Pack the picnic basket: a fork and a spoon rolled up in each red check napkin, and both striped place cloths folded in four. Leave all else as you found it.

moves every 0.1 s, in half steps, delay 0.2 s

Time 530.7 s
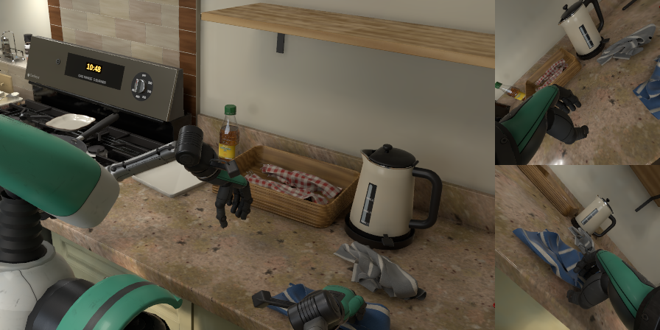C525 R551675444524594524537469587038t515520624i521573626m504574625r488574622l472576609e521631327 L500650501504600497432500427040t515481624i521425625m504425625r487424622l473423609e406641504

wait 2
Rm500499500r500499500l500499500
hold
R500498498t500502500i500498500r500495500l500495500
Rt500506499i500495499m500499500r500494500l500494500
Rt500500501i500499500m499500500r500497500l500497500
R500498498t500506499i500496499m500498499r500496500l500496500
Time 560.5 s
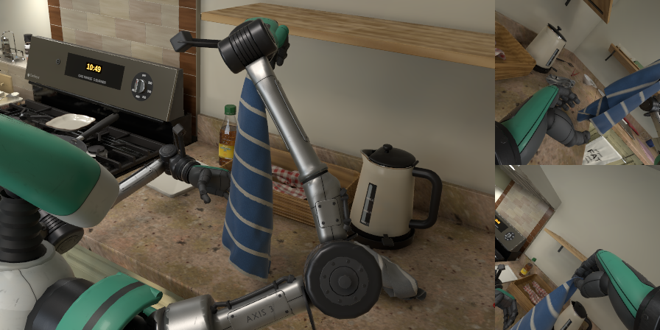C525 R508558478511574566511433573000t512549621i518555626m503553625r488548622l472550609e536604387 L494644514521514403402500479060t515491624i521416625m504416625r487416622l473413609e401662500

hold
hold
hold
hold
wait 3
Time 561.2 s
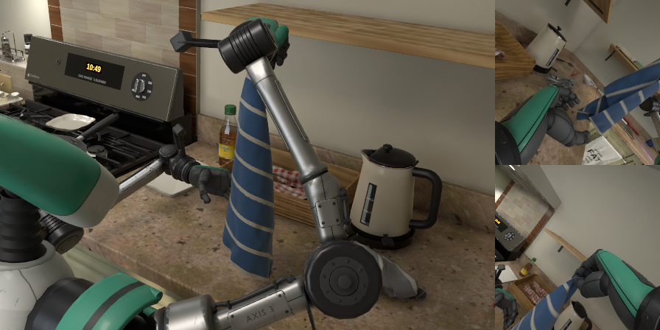C525 R508558478511574566511433573000t512549621i518555626m503553625r488548622l472550609e536604387 L494644514521514403402500479060t515491624i521416625m504416625r487416622l473413609e401662500

hold
hold
hold
hold
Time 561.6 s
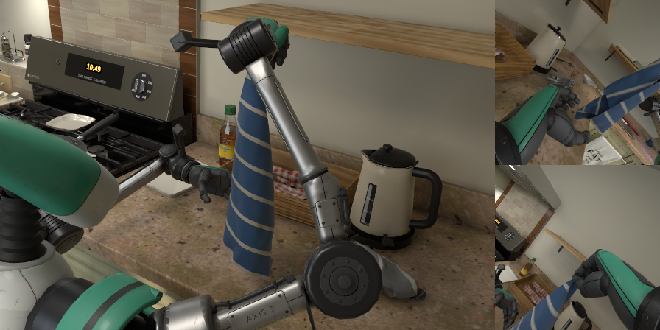C525 R508558478511574566511433573000t512549621i518555626m503553625r488548622l472550609e536604387 L494644514521514403402500479060t515491624i521416625m504416625r487416622l473413609e401662500

hold
hold
hold
hold
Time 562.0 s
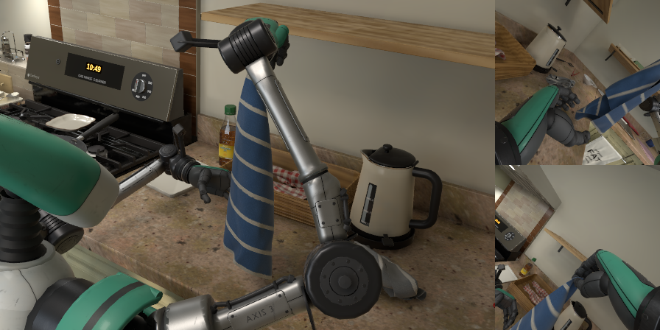C525 R508558478511574566511433573000t512549621i518555626m503553625r488548622l472550609e536604387 L494644514521514403402500479060t515491624i521416625m504416625r487416622l473413609e401662500

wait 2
L499500496i500501500m500501500l500501500
L500498492t500498500i500502500m500502500r500501500l500502500
L503498485t501495500m500501500
L504498479t500498500i500502500m500502500r500502500
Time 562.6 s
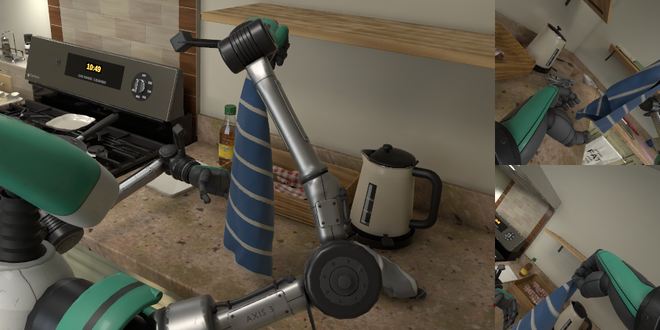C525 R508558478511574566511433573000t512549621i518555626m503553625r488548622l472550609e536604387 L494644513521514403402500479060t515491624i521416625m504416625r487416622l473413609e401663500

L505498473t500497500i500502500r500503500l499503500
L506496470t500492499i500505500m500503500r500505500l499505500
L508496468t500497500i500504500m500504500e489512498
L508496468t500496500m500502500r500504500l500503500
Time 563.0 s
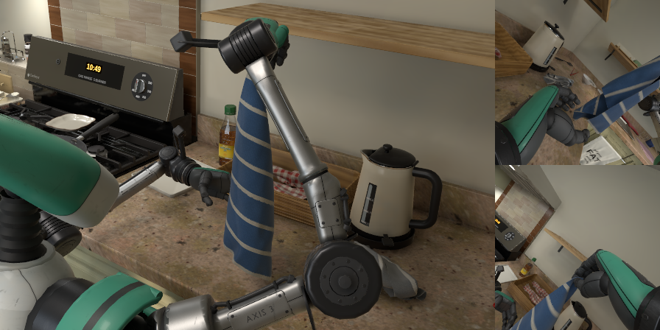C525 R508558478511574566511433573000t512549621i518555626m503553625r488548622l472550609e536604387 L495644509521514403402500479054t515487624i521418625m504418625r487418622l473416609e400665499

L506496470t500500501i500502500m500502500
L505498473t500499500r500503500l500502500
L503500473t500492499i500505500m500503500
L503500475t500498500i500503500m500504500l500502500
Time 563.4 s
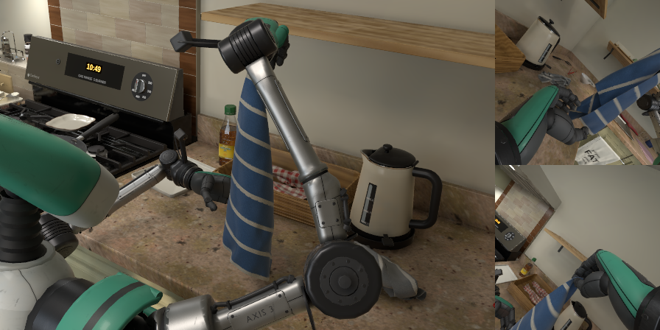C525 R508558478511574566511433573000t512549621i518555626m503553625r488548622l472550609e536604387 L497643503521514403402500479046t515482624i521422625m504421625r487423622l472421609e398668498

L503502477t500496500m500501500
L503502477t500502500i500501500m500502500r500502500l500502500
L503502477m500502500
L503502477t500501500i500501500l500502500
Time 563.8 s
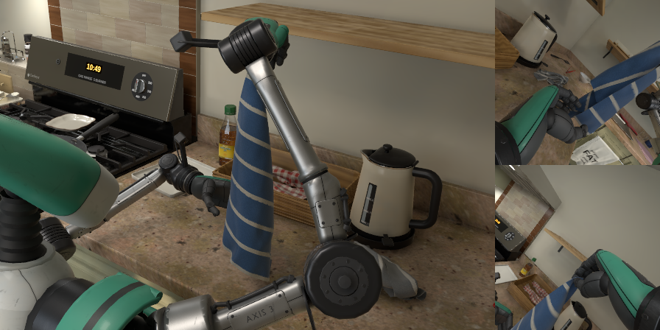C525 R508558478511574566511433573000t512549621i518555626m503553625r488548622l472550609e536604387 L497644497521514403402500479038t515479624i521426625m504424625r487425622l473423609e397671497

L502502479t500497500i500502500m501500500
L503502483t501492499i500504499m500501500r500501500
L501502487t500499500i500501500
L500500492t500503500i500499500m500502500
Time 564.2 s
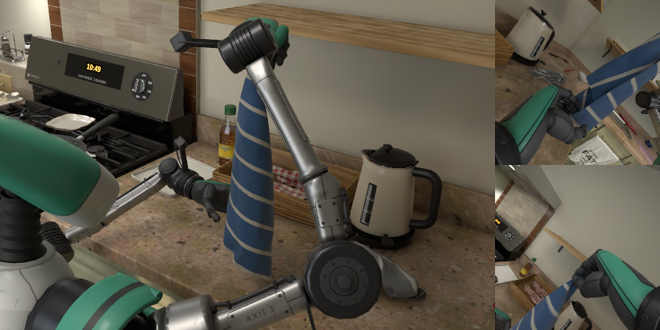C525 R508558478511574566511433573000t512549621i518555626m503553625r488548622l472550609e536604387 L498644493521514403402500479037t515479624i521427625m504426625r487426622l473425609e396673496

L499500496m500501500
hold
hold
hold
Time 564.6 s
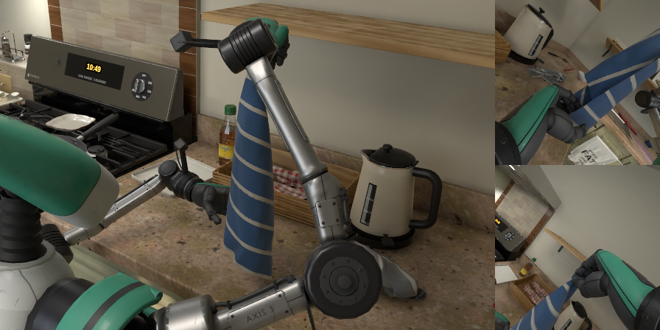C525 R508558478511574566511433573000t512549621i518555626m503553625r488548622l472550609e536604387 L498645491521514403402500479035t515478624i521428625m504428625r487427622l473425609e396674495

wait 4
Lr500501500l500501500
Lt500496500i500502500m500501500
Lt500498500m500502500r500503500l500502500
Lt500497500m500501500l500503500
Lt500491498i500505499m500503499l500502500
Lt500499500i500501500m500501500
Lt500494499i500503500m500502500r500503500l500503500
Lt500501502m500503501
Lt500497500m500501500
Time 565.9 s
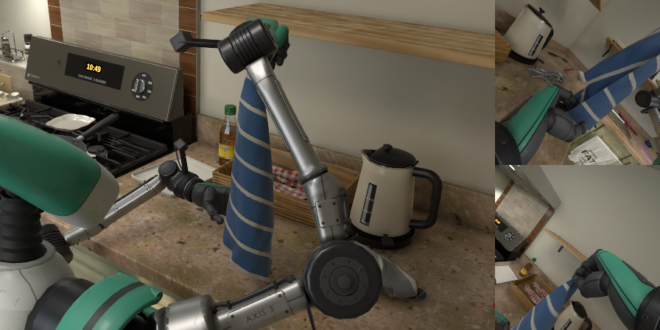C525 R508558478511574566511433573000t512549621i518555626m503553625r488548622l472550609e536604387 L498645491521514403402500479026t515473623i521432625m504430625r487430622l473428609e396674495

Lt500502501m500501500
Lt500497499i500501500m500501500r500503500l500504500
Lt501492498i500504499m500503499
Lt500499500i500503500m500504500
Lt500497500i500501500m500501500
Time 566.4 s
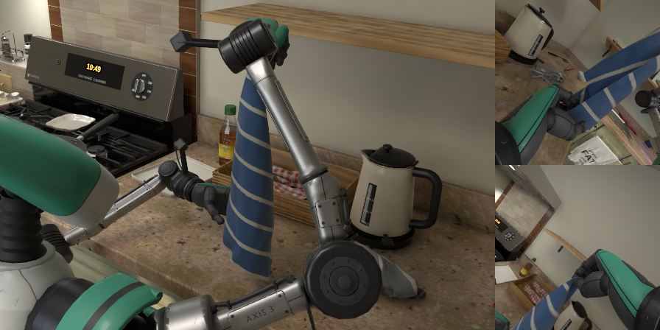C525 R508558478511574566511433573000t512549621i518555626m503553625r488548622l472550609e536604387 L498645491521514403402500479022t515470624i521434625m504433625r487435622l473433609e396674495

Lt499503502i500499501m500500501
Lt500498500i500501500m500501500
Lt500492498i500505499m500503499r500503500l500503500
Lt500499500i500504500m500505500
Lt500497499i500501500m500501500r500504500l500504500
Lt500504502i500499501m500500501r500501500l500501500
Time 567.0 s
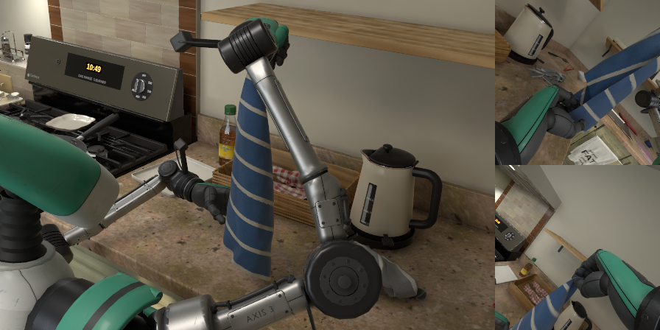C525 R508558478511574566511433573000t512549621i518555626m503553625r488548622l472550609e536604387 L498645491521514403402500479013t515465624i521438625m504436625r487436622l473435609e396674495

Lt500499500i500501500m500501500r500504500l500503500
Lt500495498i500503499m500502499r500504500l500503500
Lt500498500i500502500m500503500r500502500l500502500
Lt500499500m500501500r500502500l500502500
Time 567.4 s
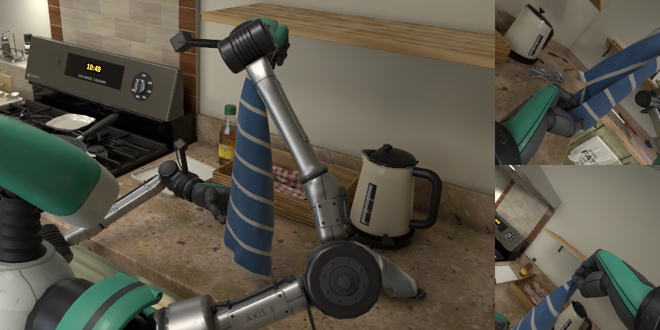C525 R508558478511574566511433573000t512549621i518555626m503553625r488548622l472550609e536604387 L498645491521514403402500479011t515465624i521440625m504439625r487441622l473439609e396674495

Lt501493498i500503499m500502499
Lt502484494i500509497m500504498r500503500l500503500
Lt502484494m500504498
Lt501488495
Li499508497
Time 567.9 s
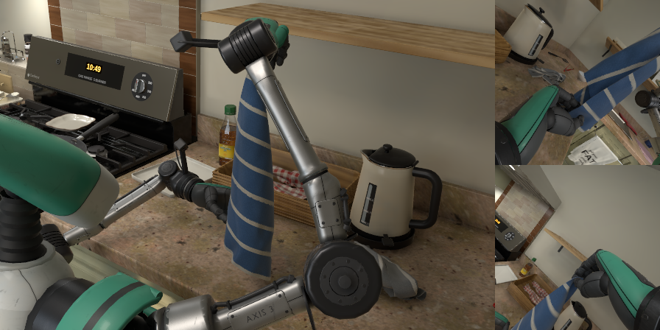C525 R508558478511574566511433573000t512549621i518555626m503553625r488548622l472550609e536604387 L498645491521514403402500479000t516457622i521443624m504442624r487444622l473442609e396674495

Lt501488495m500502500
hold
hold
Lm500503499r500501500l500501500
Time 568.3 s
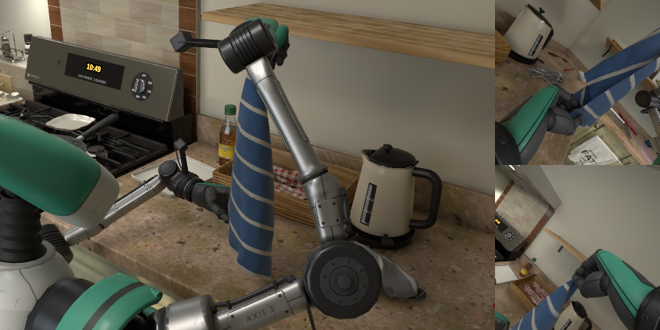C525 R508558478511574566511433573000t512549621i518555626m503553625r488548622l472550609e536604387 L498645491521514403402500479000t516456622i521443624m504443624r487446622l473444609e396674495

Li499509497
hold
hold
Lt502487495
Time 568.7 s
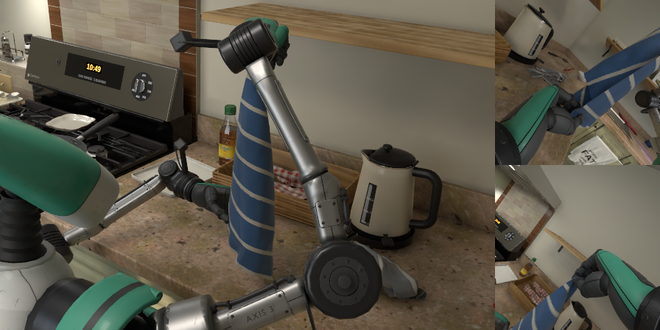C525 R508558478511574566511433573000t512549621i518555626m503553625r488548622l472550609e536604387 L498645491521514403402500479000t515456622i521443625m504444624r487446622l473444609e396674495

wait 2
L496496503500498502500i500510497r500501500l499501500
R500500500 L493490506502496502500
R500500502 L486482509507492503500m500503499
R502500502500500502500 L479474515509488504500
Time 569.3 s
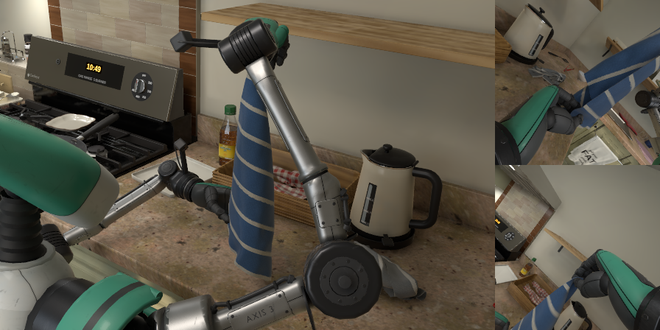C525 R508558478511574566511433573000t512549621i518555626m503553625r488548622l472550609e536604387 L498645491521514403402500479000t515456622i521443625m504444624r487447622l473445609e395674495

R503500504 L470466521511484504500t502486494
R505500503 L466462525513482505500m501503499
R505502503 L466460525513480505500
R504502501500502502500 L466460525513480505500i499510496
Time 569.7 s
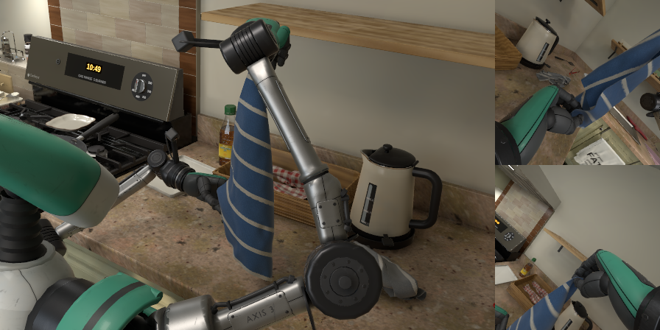C525 R508558479510574566512433573000t512549621i518555626m503553625r488548622l472550609e536604387 L494640494529521406404499470000t516456622i521443625m504444624r487448622l472445609e390672498

R505502503 L466462525514480507500
R505502503 L466462525514480507500
R505502503 L466460523513482505500
R505504503500500502500 L466460523515482505500
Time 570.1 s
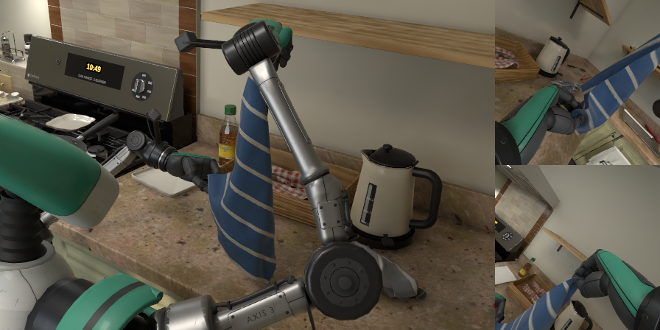C525 R509559480510574566514433573000t512549621i518555626m503553625r488548622l472550609e536605387 L488632500541531414410499456000t516456622i521443625m505444624r487448622l472445609e381667502

R505508503499500504500 L466462525518484507500e466462515
R505512503 L468464525520484508500
R505514505498500502500 L468464525522486508500
R505518505499500504500 L468464525526488507500
